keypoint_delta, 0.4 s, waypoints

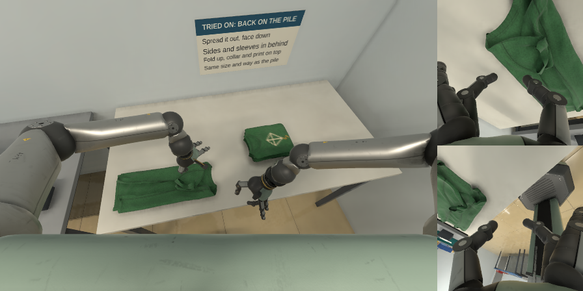R 104 726 212, -43 90 -9, 77 31 -56, 45, tips 0 -32 145, 23 103 129, 0 31 146, -23 103 129. L -126 717 361, -1 98 19, -59 15 -80, 44, tips 0 32 145, 23 -102 129, 0 -30 146, -23 -102 129. Base. Head 0 57. Camera 846, 0 84 54, 100 0 0

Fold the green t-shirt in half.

R463527536491494506461475461t500500500i500500500m500500500r500499500 L541515547503497460454506493t500500500i500500500m500500500r500500500 B500500500
